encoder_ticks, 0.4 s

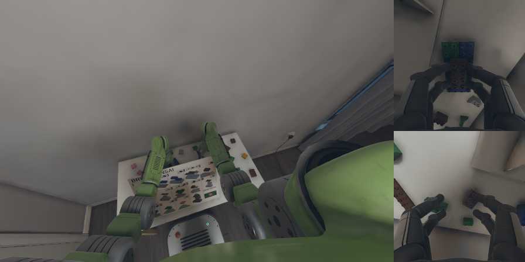R joints 1 -1 34 55 147 106 39, 506 -206 67, 0 1 -100, -27 96 1, 57, tips 19 -36 147, 18 36 147, -18 36 147, -18 -36 147. L joints -20 10 19 56 147 104 6, 501 49 51, 0 0 -100, 95 32 0, 25, tips 18 18 146, 18 -22 146, -18 -21 146, -18 20 146. Torso joints 830. Base. Camera 104 -22 907, 57 -17 -81, -29 -96 0
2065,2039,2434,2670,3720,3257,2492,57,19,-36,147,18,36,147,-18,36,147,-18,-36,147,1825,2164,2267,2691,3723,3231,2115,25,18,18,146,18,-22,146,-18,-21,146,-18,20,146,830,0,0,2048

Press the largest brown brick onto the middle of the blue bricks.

2065,2044,2431,2666,3721,3255,2493,57,19,-36,147,18,37,147,-18,35,147,-18,-36,147,1825,2174,2249,2677,3736,3202,2128,10,18,-12,131,18,19,123,-18,20,123,-18,-20,123,830,0,0,2048
